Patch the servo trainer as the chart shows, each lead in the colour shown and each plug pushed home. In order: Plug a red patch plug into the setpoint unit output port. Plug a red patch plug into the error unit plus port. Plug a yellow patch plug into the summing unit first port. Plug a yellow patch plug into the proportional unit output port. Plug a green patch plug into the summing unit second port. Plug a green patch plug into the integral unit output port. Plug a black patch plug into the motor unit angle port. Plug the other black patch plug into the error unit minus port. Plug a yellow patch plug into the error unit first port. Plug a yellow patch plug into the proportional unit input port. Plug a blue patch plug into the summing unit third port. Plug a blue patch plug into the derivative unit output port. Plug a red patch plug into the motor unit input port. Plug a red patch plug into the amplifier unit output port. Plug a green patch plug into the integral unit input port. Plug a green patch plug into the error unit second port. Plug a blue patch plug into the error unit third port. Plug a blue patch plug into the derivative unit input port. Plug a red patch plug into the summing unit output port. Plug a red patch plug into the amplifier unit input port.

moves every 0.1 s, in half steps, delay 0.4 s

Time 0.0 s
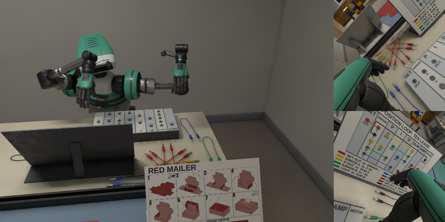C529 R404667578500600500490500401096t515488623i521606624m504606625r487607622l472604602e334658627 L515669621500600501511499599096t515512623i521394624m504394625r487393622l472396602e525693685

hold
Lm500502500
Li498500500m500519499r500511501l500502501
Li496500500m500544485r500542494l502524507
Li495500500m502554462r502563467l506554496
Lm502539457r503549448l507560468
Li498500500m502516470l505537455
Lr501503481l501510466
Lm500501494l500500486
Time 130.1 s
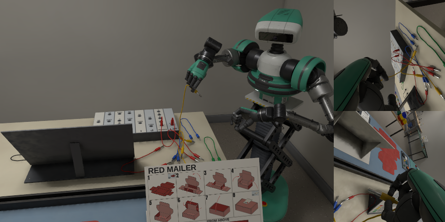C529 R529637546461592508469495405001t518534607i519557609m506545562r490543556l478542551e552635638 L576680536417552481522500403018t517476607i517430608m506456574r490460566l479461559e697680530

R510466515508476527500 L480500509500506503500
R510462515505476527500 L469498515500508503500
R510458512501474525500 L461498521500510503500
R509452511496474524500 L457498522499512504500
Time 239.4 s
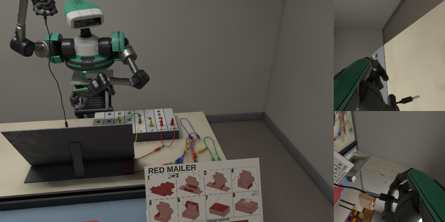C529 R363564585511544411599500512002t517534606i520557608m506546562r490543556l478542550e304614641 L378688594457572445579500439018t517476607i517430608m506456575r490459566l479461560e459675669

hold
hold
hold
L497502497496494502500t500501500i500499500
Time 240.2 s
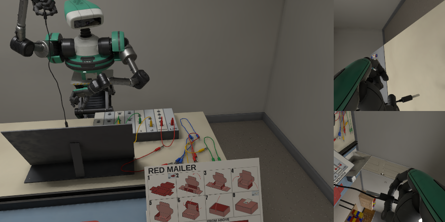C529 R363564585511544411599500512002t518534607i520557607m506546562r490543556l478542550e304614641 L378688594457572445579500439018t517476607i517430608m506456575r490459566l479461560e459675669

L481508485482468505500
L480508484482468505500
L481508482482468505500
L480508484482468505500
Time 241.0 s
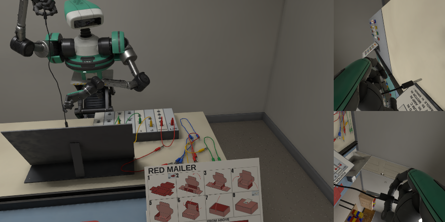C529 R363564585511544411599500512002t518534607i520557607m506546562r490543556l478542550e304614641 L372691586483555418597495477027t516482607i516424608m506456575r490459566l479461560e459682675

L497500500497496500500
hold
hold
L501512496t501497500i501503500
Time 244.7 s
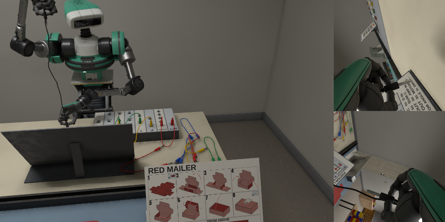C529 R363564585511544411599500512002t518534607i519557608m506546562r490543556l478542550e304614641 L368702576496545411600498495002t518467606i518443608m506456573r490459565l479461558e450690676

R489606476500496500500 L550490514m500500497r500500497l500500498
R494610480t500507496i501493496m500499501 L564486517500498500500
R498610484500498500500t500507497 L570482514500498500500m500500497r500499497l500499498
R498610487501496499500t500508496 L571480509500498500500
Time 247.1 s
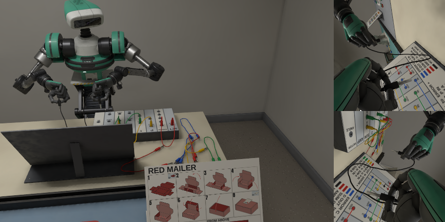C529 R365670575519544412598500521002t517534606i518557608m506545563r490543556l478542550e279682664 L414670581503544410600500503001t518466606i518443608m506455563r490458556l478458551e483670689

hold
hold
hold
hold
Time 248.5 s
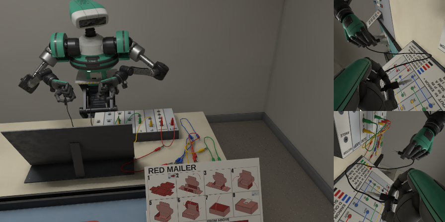C529 R374671579519544412598500521002t517534606i518557608m506545563r490543556l478542550e289682668 L423670585503544410600500504001t518466606i518443608m506455563r490458556l478458551e492670693

B485550500
B486547500
B488543500
B490538499
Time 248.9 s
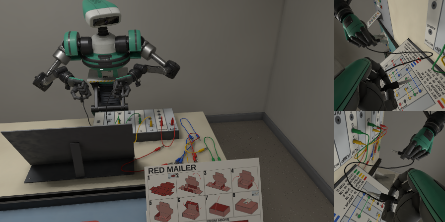C529 R393671588519544412598500521002t517534606i518557608m506545563r490543556l478542550e308682677 L442670593503544410600500503001t518466606i518443608m506455563r490458556l478458551e511670701

B491531500
B493523500
B496514500
hold
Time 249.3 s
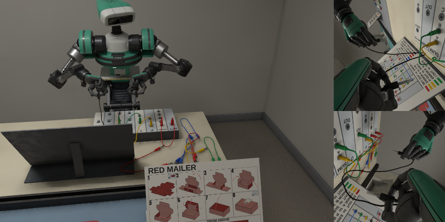C529 R412670596518544412598500521002t517534606i518557608m506545563r490543556l478542550e327682685 L461670602503544410600500503001t518466606i518443608m506455563r490458556l478458551e531670709

hold
hold
hold
hold
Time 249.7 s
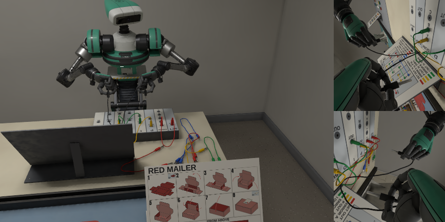C529 R423670601518544412598501520002t517534606i518557608m506545563r490543556l478542550e337682689 L472670606503544410600501503001t518466606i518443608m506455563r490458556l478458551e540670713

R503498503
hold
hold
R514504502503500500500 L514506502
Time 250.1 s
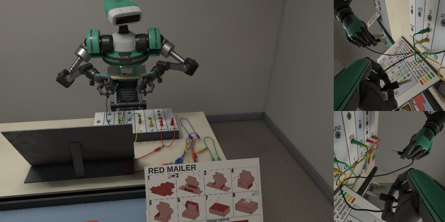C529 R422671600518544412598500521002t517534606i518557608m506545563r490543556l478542550e337682689 L471670606503544410600500503001t518466606i518443608m506455563r490458556l478458551e540670713

R533510506504498501500 L531514508499498501500
R553518511507496501500 L551526513499496501500
R564524514509496503500 L561538514499496501500
R567530514511496503500 L560550512499494501500
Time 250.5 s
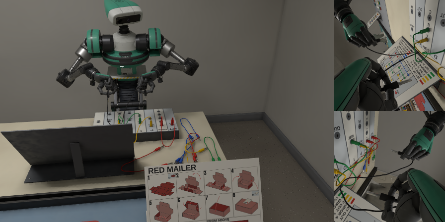C529 R422670600518544412598500521002t517534606i518557608m506545563r490543556l478542550e337682689 L471670606503544410600500503001t518466606i518443608m506455563r490458556l478458551e541670713

R564536511513496504500 L551560510499494501500
R560542510514496502500 L540568507499494501500
R554550510514494502500 L533574506499496501500
R543556507516494504500 L523578505499496501500
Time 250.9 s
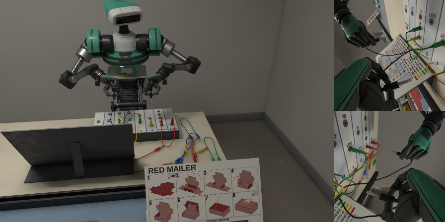C529 R432674602520548415597500523002t517534606i518557608m506545563r490543556l478542550e343684686 L480676608504543410600501505001t518466606i518443608m506455563r490458556l478458551e545669721

R533560506516494504500 L516576504499496501500
R520554502513494504500 L509564503500496500500
R510540501510496501500 L503546500500496500500
R503520503 L500524500
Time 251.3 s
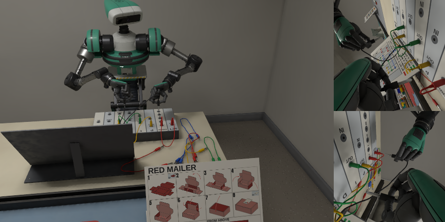C529 R446686605521558422596500526002t517534606i518557608m506545563r490543556l478542550e354686683 L490692610507542410600503509001t518466606i518443608m506455563r490458556l478458551e548670730

R500508503
hold
hold
hold
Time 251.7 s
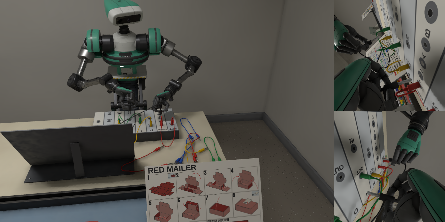C529 R450695606522565427596500529002t517534606i518557608m506545563r490543556l478542550e356687682 L492703610510542410599503512001t518466606i518443608m506455563r490458556l478458551e547673731

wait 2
L501498501
R500498500
hold
L500500500
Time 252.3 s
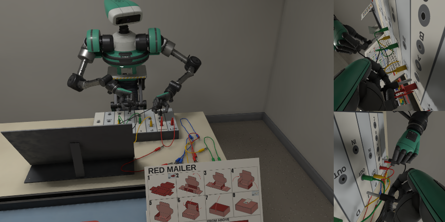C529 R450697606522565428596500529002t517534606i518557608m506545563r490543556l478542550e356687683 L492704611510542410599503512001t518466606i518443608m506455563r490458556l478458551e546673731

hold
L500504500
L500510500499502501500
L499516501
L500512500
L499512501
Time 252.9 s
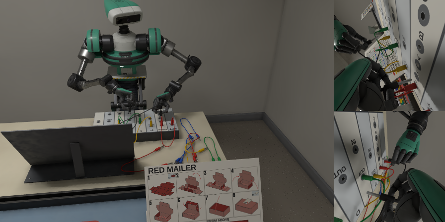C529 R450696606522565428596500529002t517534606i518557608m506545563r490543556l478542550e356687683 L492704611510542410599503512001t518466606i518443608m506455563r490458556l478458551e547673731

L499512501
L499510501
L500504500
hold
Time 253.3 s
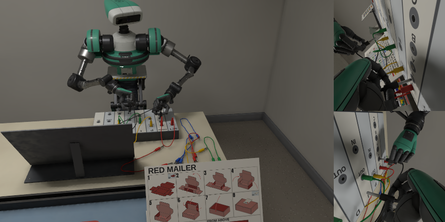C529 R450696606522565428596500529002t517534606i518557608m506545563r490543556l478542550e356687683 L492707611509542409599504511001t518466606i518443608m506455563r490458556l478458551e546674731

hold
L500502500513500501500t501486493i503516490
L500506500524500504500t502485492i504517489
L500510500527500503500t502484492
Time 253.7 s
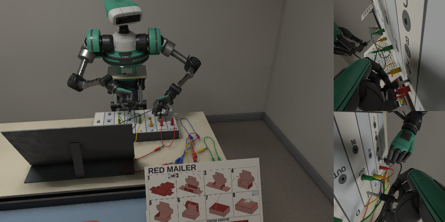C529 R450696606522565428596500529002t517534606i518557608m506545563r490543556l478542550e356687683 L492709611509541409599504511001t518466606i518443608m506455563r490458556l478458551e546674731

L499512501523500502500
L500514503516500501500t502483491i504518489
L501518501
L501520501
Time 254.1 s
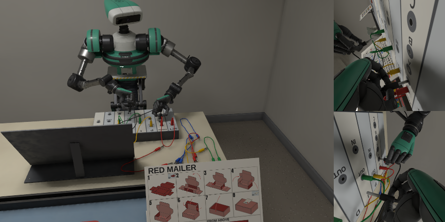C529 R450696606522565428596500529002t517534606i518557608m506545563r490543556l478542550e356687683 L492710611508549413599504512001t518466606i519443608m506455563r490458556l478458551e546674730

L500520503
L501526501
L501528501
L501530501
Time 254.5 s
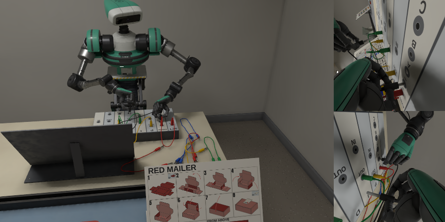C529 R450696606522565428596500529002t517534606i518557608m506545563r490543556l478542550e356687683 L492712611508558419599504512001t517466606i518444608m506455563r490458556l478458551e545674727

L500526500
L501524501
L501524501
L501526501
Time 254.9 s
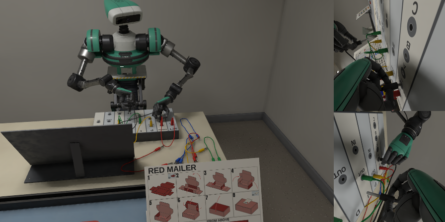C529 R449696606522565428596500529002t517534606i518557608m506545563r490543556l478542550e356687683 L492714611508558419599504512001t516466606i518443608m506455563r490457556l478458551e544675727

hold
L501526501
L501524501
L500516500
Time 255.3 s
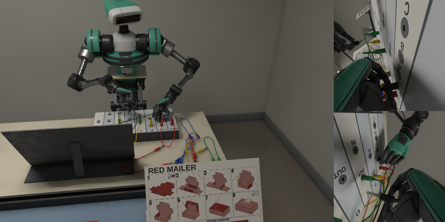C529 R449696606522565428596500529002t517534606i518557608m506545563r490543556l478542550e356687683 L492716611507558419599505512001t516465605i518443608m506455563r490457556l478458551e544675727

L500508500
L500508500
L501508501
hold
hold
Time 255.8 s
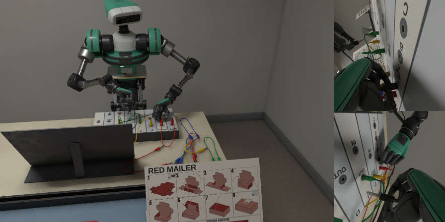C529 R449696606522565428596500529002t517534606i518557608m506545563r490543556l478542550e356687683 L492716611508558419599504512001t515465605i518443608m506455563r490457556l478458551e544676727

Lt503485492i503516490m500500501l500501501
Lt502494496i501506495m500501505r500500502l501502503
Lt502504500i499494499m500499507r500502507l501502506
Lt501508502i498490500m500501509r501502508l501502507
Lt502508502i499490500r500501507
Lt500506501r500500506
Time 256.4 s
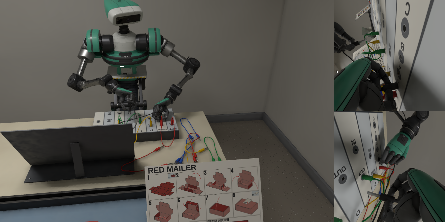C529 R450696606522565428596500529002t517534606i518557608m506545563r490543556l478542550e356687683 L492716611508558419599504512001t516465606i519443608m506455563r490457556l478458551e544675727

Lt500502500i500498500m500500503l500500501
Lm500499504r500500504
L498502496i500501500
Lm500499504r500500502
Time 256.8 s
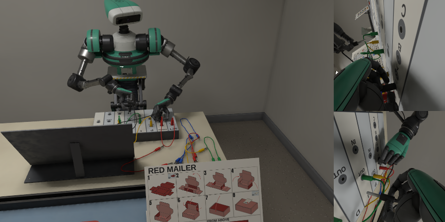C529 R450696606522565428596500529002t517534606i518557608m506545563r490543556l478542550e356687683 L492717612508559419599504512012t517472607i517434608m506457571r490460564l479461558e544675728

L497500500m500499504
L497496509r500499500
R493500496 L496490518
R481496493 L495484531m500500499
R466492490496502499500 L494470533500502500500r500500499
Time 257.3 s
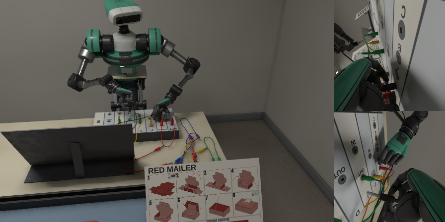C529 R450696606522565428596500529002t517534606i518557608m506545563r490543556l478542550e356687683 L492717612507558419599504512015t517474607i517432608m506457574r490460568l478461559e544675728

R451490484494504497500 L489454523501506499500m500500498r500500498
R443490479494504497500 L476444505504508498500
R440492476494504497500 L459440486506510497500
R440492476496504496500t500505498i501493496 L443444471506510497500
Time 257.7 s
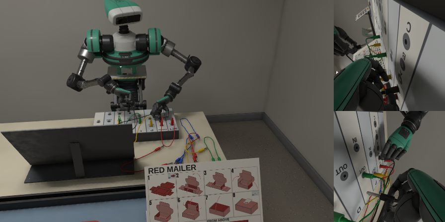C529 R447696605522565428596500529002t517534606i518557608m506545563r490543556l478542550e355687683 L491714617507559419599504512015t517474607i517432608m506456576r490460568l478461559e546673731

R440494476496504496500 L431456462506510497500
R440494476493504496500 L425470460506508500500
R440498476491506497500e475502521 L421478458504508498500
R440500476490506496500 L420486460504506498500
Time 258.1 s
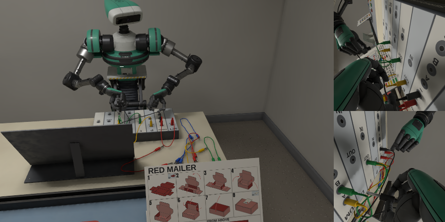C529 R435694600522561424596499526002t517534606i518557608m506545563r490543556l478542550e348686685 L485703616504561421600502506015t517474607i517432608m506456574r490460566l478461559e547670729

R441504478491506495500 L418490458503506500500
R440508479491508495500 L418496458503506500500
R443516479489508495500 L418498458501506499500
R447526480487508493500 L428500462501504499500
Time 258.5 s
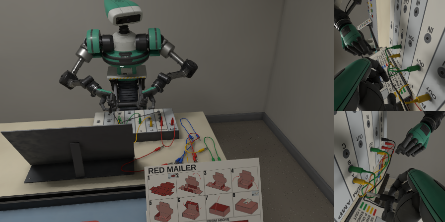C529 R423693595521557420597497523002t517534607i518557607m506545563r490543556l478542550e341685689 L469697607500564423600500500015t517474607i517432608m506456574r490460566l478461559e539674714

R456538483486510492500 L444502472
R467542488487510493500 L467502483500502500500
R483538495489508495500t501506497 L487500493
R493524499493506496500
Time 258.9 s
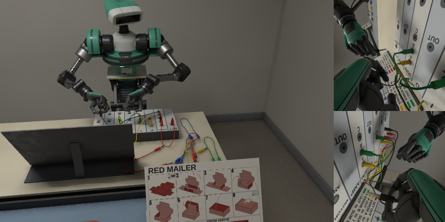C529 R410695590519550415598494519002t517534607i519557607m506545563r490543556l478542550e336686694 L451696598497565424600500496015t517474607i517432608m506456574r490460566l478461559e525676700

R497512500
R500502500
hold
hold
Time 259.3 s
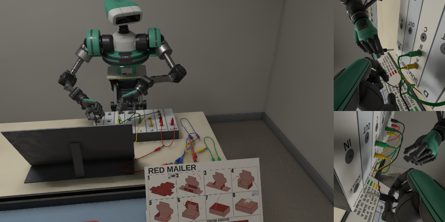C529 R404703588516541410599491513002t517534607i519557607m506545563r490543556l478542550e336690700 L445696595496566425600500495015t517474607i517432608m506456574r490460566l478461559e518676695

hold
hold
R503498503
hold
R501498501
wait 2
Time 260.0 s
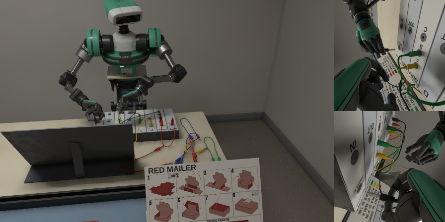C529 R404704588515541410599491513002t517534607i519557607m506545563r490543556l478542550e336691701 L445696595496566425600500495015t517474607i517432608m506456574r490460566l478461559e519676695

R500506503500498503500
R500512503502498504500
R500514506503500506500
R500512506504500504500
R502512504
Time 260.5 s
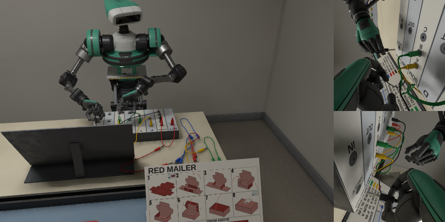C529 R404703588515541410599491513002t517534607i519557607m506545563r490543556l478542550e336691701 L445696595496566425600500495015t517474607i517432608m506456574r490460566l478461559e519676695

R501510501
R500510500
R500512500
hold
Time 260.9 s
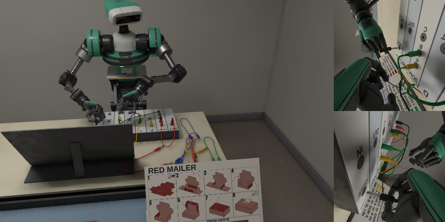C529 R404706589515543411599494513002t517534607i519557607m506545563r490543556l478542550e336690701 L445696595496566425600500495015t517474607i517432608m506456574r490460566l478461559e519676695

hold
hold
hold
hold
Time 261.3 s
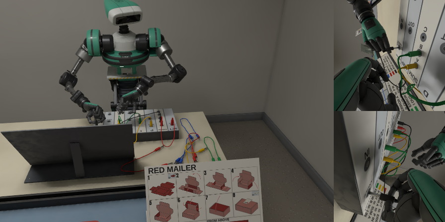C529 R404709589515544411599494513002t517534607i519557607m506545563r490543556l478542550e336691701 L445696595496566425600500495015t517474607i517432608m506456574r490460566l478461559e519676695

R497500500
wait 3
R501504501513498501500t500507496
R500508500524498504500i501492496
R500508497523500505500t501508496i502491495
